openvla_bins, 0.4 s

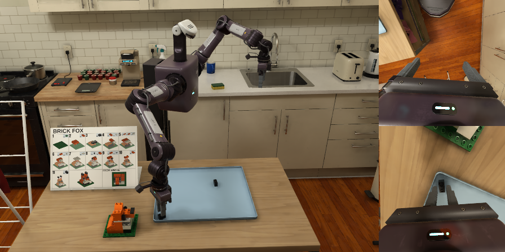R -117 358 1425, 2 89 45, -51 -38 78, 22. L 412 -250 1927, 1 89 45, 30 -43 85, 110. Base. Camera 993, -2 -90 -44

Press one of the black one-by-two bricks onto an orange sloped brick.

128 131 129 129 128 128 1 128 128 128 128 128 128 255 128 128 128
